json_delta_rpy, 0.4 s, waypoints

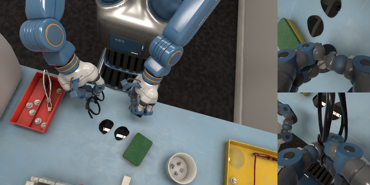R 566 -36 141, 13 49 -86, 42 -82 -40, 0, tips 0 -11 115, 15 7 119, -15 9 120. L 554 106 82, 52 -15 -84, -75 -55 -37, 3, tips 0 13 108, 15 -8 111, -15 -17 109. Camera 774 71 719, -39 5 -92, -22 96 14

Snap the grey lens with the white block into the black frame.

{"right": {"position": {"x": 0.2, "y": 0.2, "z": -0.1}, "thumb": {"thumb_x": 0.0, "thumb_y": 11.5, "thumb_z": -7.9}, "index": {"index_x": 0.1, "index_y": -8.1, "index_z": -5.0}, "middle": {"middle_x": -1.0, "middle_y": -12.8, "middle_z": -7.7}}, "left": {"position": {"x": 4.3, "y": -20.7, "z": 35.7}, "rotation": {"roll": 3.6, "pitch": -16.4, "yaw": -25.3}, "grip": 0.00, "thumb": {"thumb_x": 0.0, "thumb_y": -3.0, "thumb_z": -2.0}, "index": {"index_x": 0.0, "index_y": 1.0, "index_z": 0.0}, "middle": {"middle_x": -0.2, "middle_y": 1.8, "middle_z": -1.0}}}
